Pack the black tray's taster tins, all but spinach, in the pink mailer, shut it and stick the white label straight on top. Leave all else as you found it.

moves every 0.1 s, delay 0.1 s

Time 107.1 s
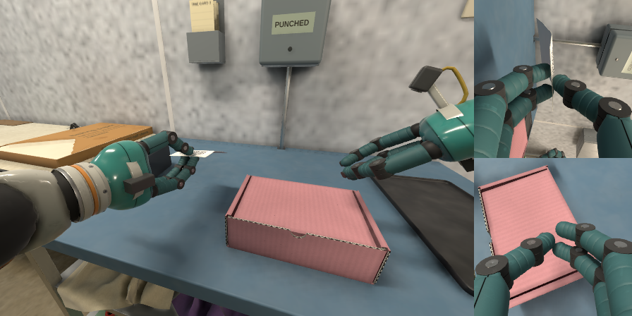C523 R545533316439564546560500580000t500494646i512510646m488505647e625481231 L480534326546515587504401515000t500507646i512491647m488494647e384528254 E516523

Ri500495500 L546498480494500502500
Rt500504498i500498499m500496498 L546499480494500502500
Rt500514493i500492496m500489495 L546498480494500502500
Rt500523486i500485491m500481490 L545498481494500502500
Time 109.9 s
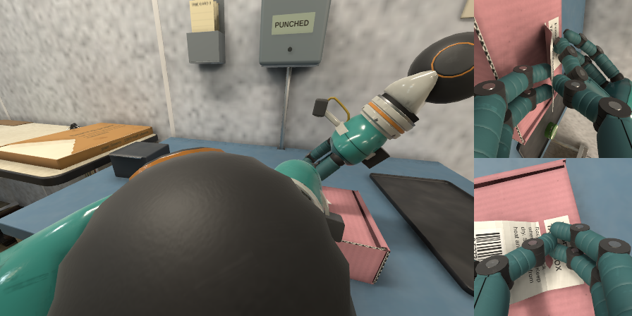C523 R528544326445579528546499589000t500496644i512506646m488502645e608485254 L521541306542546578524411540000t500508646i512491647m488494647e429545262 E516523

L500498500t500499500m500501500
Rt500500499 Lt500499500i500499500m500501500
L500496501t500502500i500498500m500498500
L500494501t500503500i500497500m500497500
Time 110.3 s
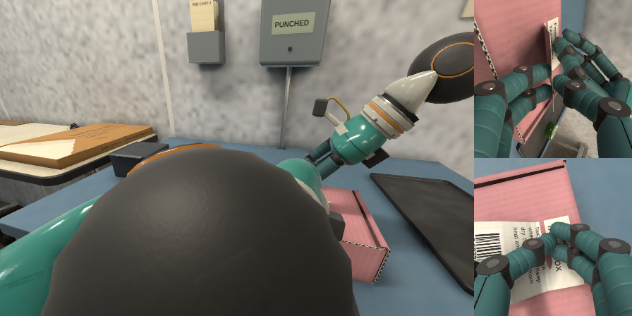C523 R528544326445579528545499589000t500495644i512506646m488503645e608485254 L521541306542546578524411540000t500508646i512490647m488493647e430545262 E516523

L500493500t500505500i500496500m500496500
L500493499t500508500i500493499m500491499
L500494498t500512500i500488499m500487498
Rm500502502 L499496498i500489498m500487498
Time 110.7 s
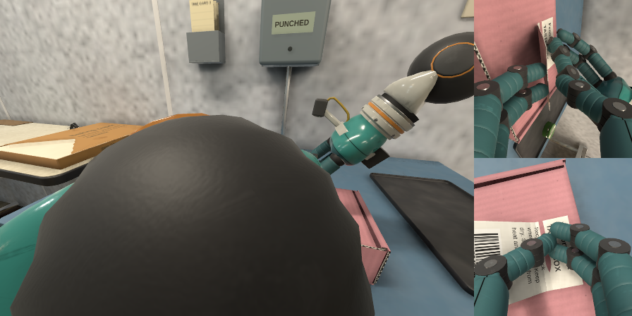C523 R528544326445579528545500589000t500495644i512506646m488502644e608485254 L521538306542546578524411540013t500514646i512483648m488485648e431544263 E516523

L499497498i500492498m500490498
Rm500503502
Li500500498m500501500
R501505499 Li500504500m500504501
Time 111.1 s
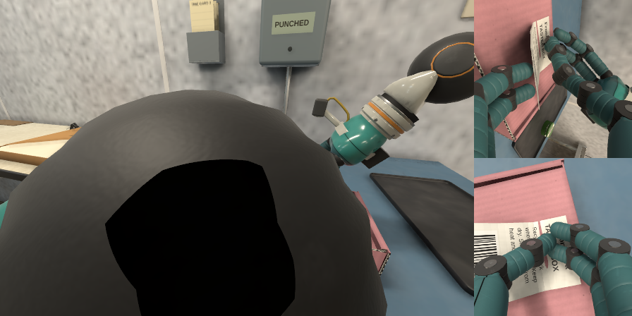C523 R528544326445579528545500589000t500495644i512506646m488502645e608485254 L521537306542546578524411540031t500522646i512473646m488474645e431544263 E516523

Li500506501
Rt500500499 Lm500503501
Rt500500499 L499500500499500500500m500502500
Rt500500499 L493498499497500502500
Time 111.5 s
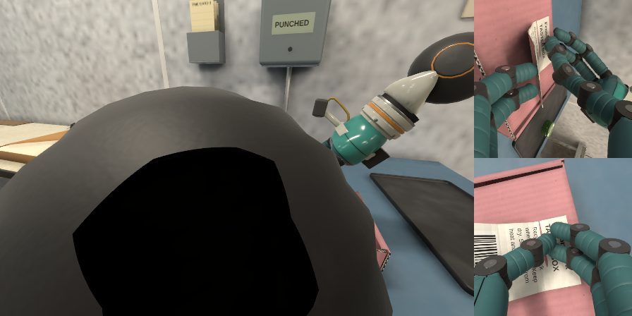C523 R528544326445579528545500589000t500494643i512506646m488502645e608485254 L521537305542546578524411540027t500522646i512478647m488478647e431544263 E516523

Rt500501500 L485497500494500504500
Rm500504502 L477498506489499506500e497497505
Rt500500501 L472500513485499509500e498495510
L475503523484499510500e501490517
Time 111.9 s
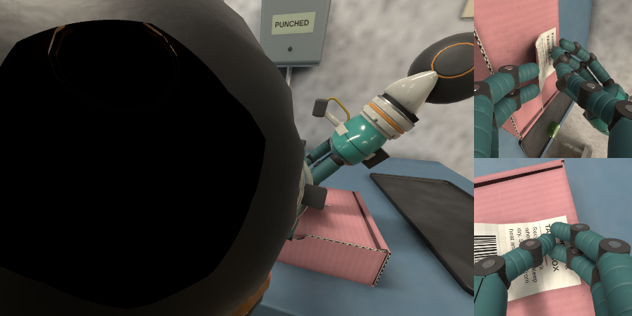C523 R528544326445579528545500589000t500494643i512506646m488502644e608485254 L513537307538559572529419551026t500522646i512479647m488479646e429543266 E516523

L481505530484499510500e505488521
L490506528486499508500
L497507522490499506500
L500509515495500504500
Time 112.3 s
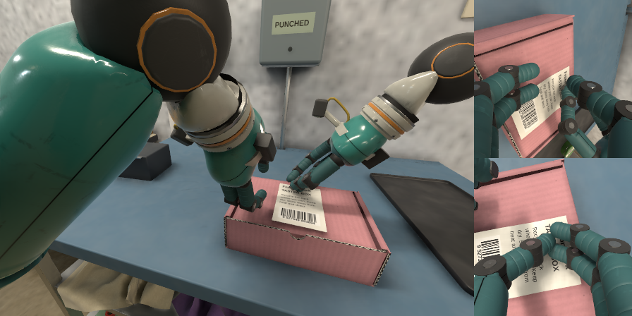C523 R528544326445579528545500589000t500494644i512506646m488502644e608485254 L506539317528577557538436567026t500522646i512479647m488479646e432538274 E516523

R501504498 L500511509498500502500
R498503490 L501511505
R495503482 L501509503
R493504476t500505497i500496498m500497499 L501505502500500500500
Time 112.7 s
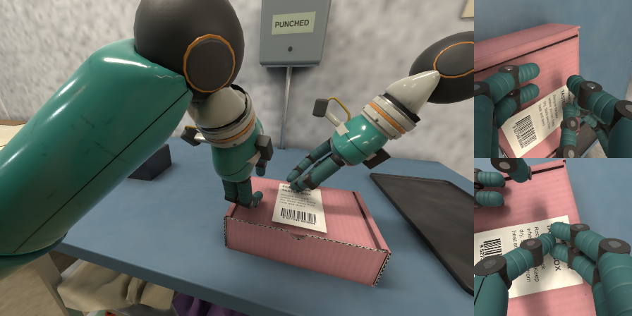C523 R526544323445579529546499589000t500494644i512506646m488505646e609484253 L506544321526580555540440569026t500522646i512479647m488479646e431538274 E516523

R492504473t500518489i500487493m500486493 L500502501
R492505472t500527481i500478488m500476487
R491505474t500521486i500483491m500481490
R488503479t500512492i500489494m500488494
